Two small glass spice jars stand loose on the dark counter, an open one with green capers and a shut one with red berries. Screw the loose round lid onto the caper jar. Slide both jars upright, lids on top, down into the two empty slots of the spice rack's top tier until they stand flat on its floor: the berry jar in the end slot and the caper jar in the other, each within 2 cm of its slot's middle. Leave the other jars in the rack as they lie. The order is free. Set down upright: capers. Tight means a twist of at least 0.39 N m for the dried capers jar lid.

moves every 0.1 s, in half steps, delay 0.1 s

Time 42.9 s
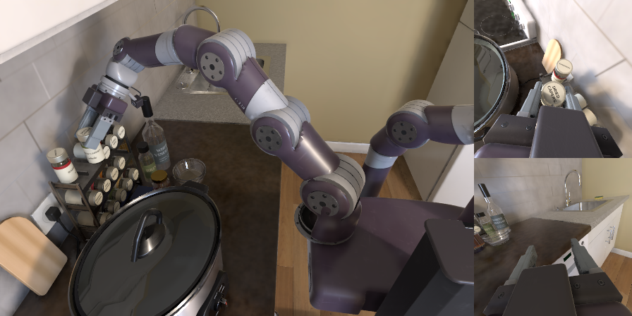C540 R549664444436504576576500564070e596595389 L406608393449570449429499570044e494554387

L478524501
L477514502501500502500
L477504502
L476498500
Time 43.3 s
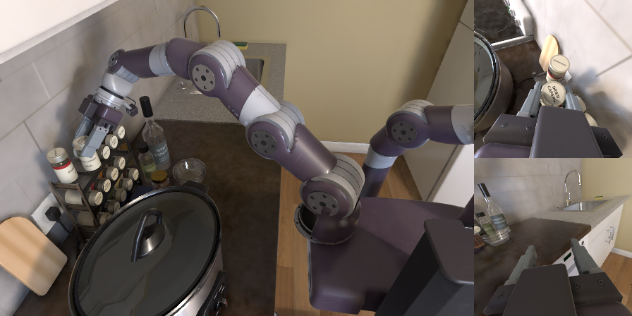C540 R548664444436504576576500565070e596595389 L401614394449570449428498570044e489560388

L478500499
L487504500
L495506498
hold
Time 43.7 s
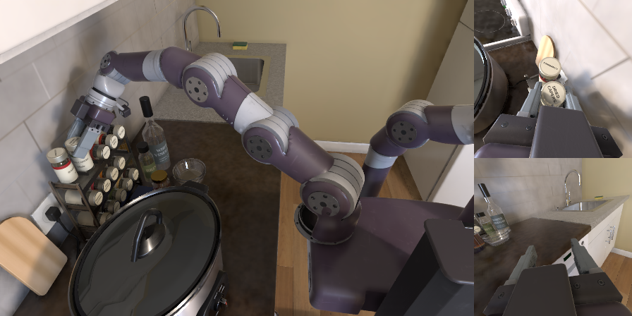C540 R548664444436504576576500564070e596595389 L396615395449570450428498570044e485566390

hold
hold
L501498497
hold
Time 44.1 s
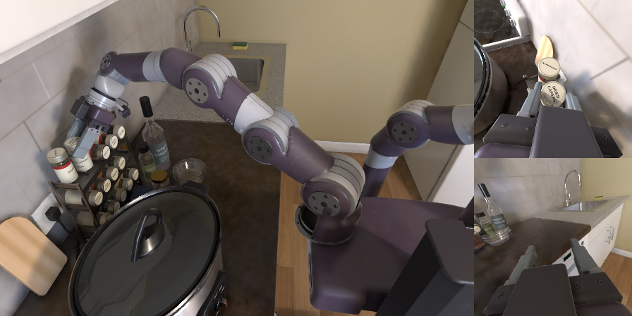C540 R549664444436504576576500564070e596595389 L396615395449569450429498570044e485567390

hold
hold
L504498498500500500510
L504498498500500500508
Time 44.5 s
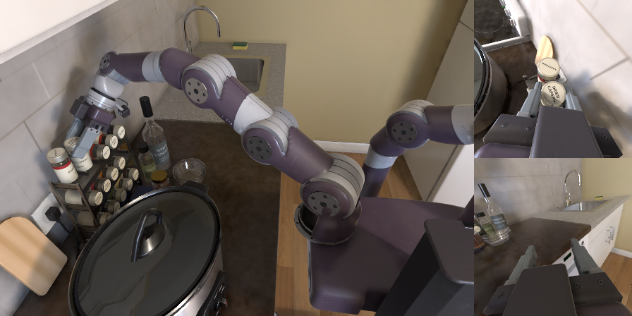C540 R548664444436504576576500564070e596595389 L395615395449569450429498570044e485567390

hold
L511488506
L525476515501500502523
L534470517
